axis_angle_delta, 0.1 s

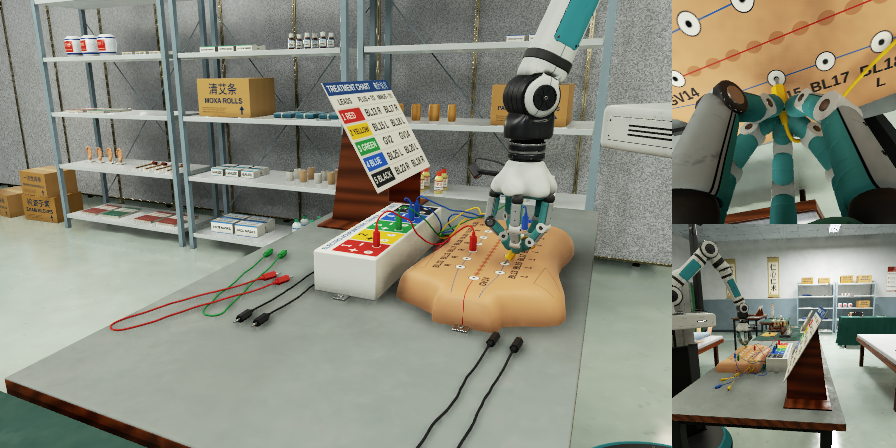R 100 428 100, 0 0 -100, -50 -87 0, 3, tips 0 -14 143, 12 -2 146, 4 6 144, -5 4 144, -9 -4 147. Base. Camera -656 1019 395, 91 -31 -27, -32 -95 -1

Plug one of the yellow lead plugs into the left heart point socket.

position: 0.5 0.4 -0.2; gripper: 1.2; thumb: 0.0 1.7 -1.2; index: -3.3 0.8 -2.7; middle: -1.6 -2.4 -2.4; ring: 1.8 -2.2 -2.4; little: 3.2 1.2 -2.9
base: 0.0 0.0 0.0
